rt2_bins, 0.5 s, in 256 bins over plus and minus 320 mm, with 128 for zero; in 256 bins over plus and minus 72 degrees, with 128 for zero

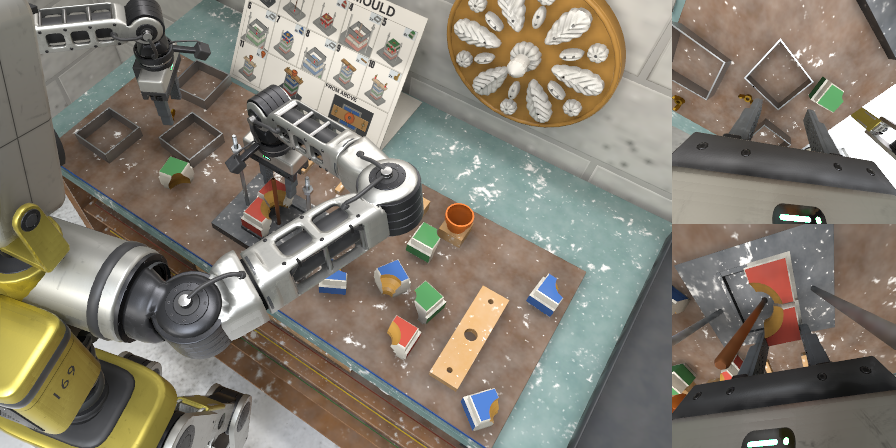R 433 -160 946, 0 0 -100, 27 96 0, 44. L 509 100 993, 0 0 -100, -97 -25 0, 59. Base. Camera -193 -488 1893, 51 18 -84, 33 -94 0

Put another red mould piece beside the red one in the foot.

0 128 128 123 129 128 128 178 128 128 128 128 128 128 118 128 128 128
